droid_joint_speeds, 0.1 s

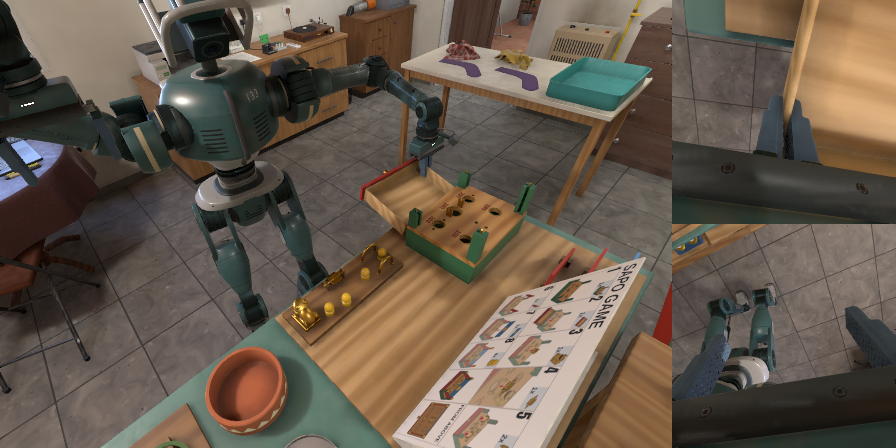R joints 162 57 -122 99 -49 115 -139, 329 -318 444, 0 0 -100, 0 -100 0, 110. L joints 117 104 -123 111 81 -82 14, 317 509 74, 7 1 -100, 8 -100 -1, 5. Torso joints 426. Base. Camera 954 -198 712, -64 36 -68, 54 84 -7

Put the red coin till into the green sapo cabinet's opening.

[0.00, 0.00, 0.00, 0.00, 0.00, 0.00, 0.00, 0.00, -0.01, -0.04, -0.06, -0.07, -0.02, 0.22, 0.05, 1.00, 0.000, 0.000, 0.000, 0.00]
